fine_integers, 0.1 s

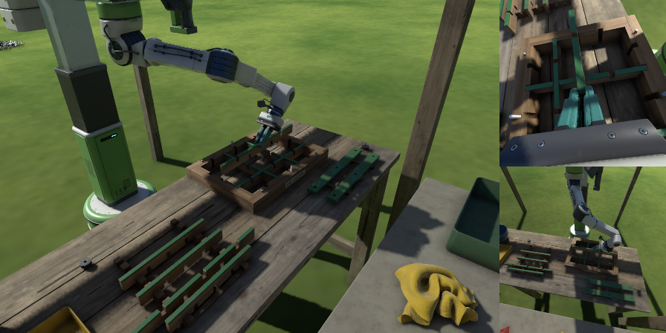R 725 256 122, -4 -70 -72, -100 5 0, 12. Base. Camera 1451 -672 748, -55 65 -53, 77 63 -2
72505,25610,12201,17189,-18042,6958,1167,0,0,0

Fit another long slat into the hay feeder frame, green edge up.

72424,25958,10288,17220,-18060,6938,0,9,-1,-4
